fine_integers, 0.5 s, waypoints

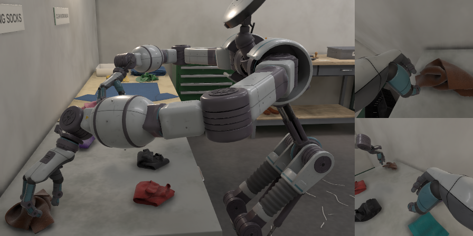R 686 -147 989, -22 48 -85, 91 40 -1, 38, tips 21 29 153, 30 87 155, 6 87 154. L 856 457 867, 2 3 -100, -68 -73 -4, 42, tips 21 -27 153, 30 -89 155, 6 -89 154. Base. Camera 586 1332 1394, -12 -95 -30, -99 12 1
68593,-14695,98872,-14428,-22103,-4035,3752,2083,2926,15328,3005,8716,15468,558,8719,15423,85551,45669,86737,-28888,11396,-148,4211,2144,-2665,15285,3021,-8923,15467,562,-8911,15409,0,0,0

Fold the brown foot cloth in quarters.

68914,-13727,99072,-14833,-21303,-4641,3887,2098,2853,15331,3002,8766,15466,561,8780,15404,85551,45669,86137,-28891,11351,-164,4180,2129,-2758,15290,3024,-8849,15468,638,-8956,15409,5,6,1
